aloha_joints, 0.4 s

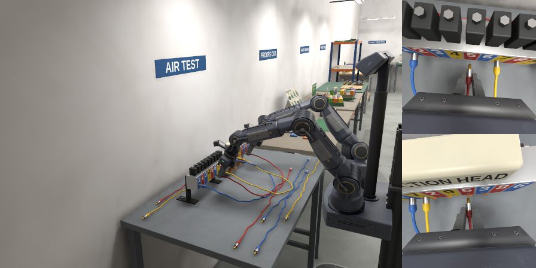R joints -29 45 -12 72 -24 48 31, 638 -52 107, 43 0 -90, 0 -100 0, 13. L joints 3 32 -7 74 -15 46 -5, 635 330 114, 42 0 -91, 0 -100 0, 13. Torso joints 479. Base. Camera -42 1629 746, 50 -82 -27, -86 -51 -4
[0.049, 0.564, -0.129, 1.286, -0.258, 0.811, -0.085, 0.12, -0.503, 0.792, -0.210, 1.252, -0.424, 0.840, 0.544, 0.12, 0.479, 0.000, 0.000, 0.000]

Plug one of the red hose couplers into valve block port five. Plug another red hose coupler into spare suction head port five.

[0.057, 0.583, -0.125, 1.278, -0.255, 0.799, -0.094, 0.00, -0.504, 0.791, -0.210, 1.252, -0.424, 0.841, 0.544, 0.00, 0.479, 0.000, 0.000, 0.000]
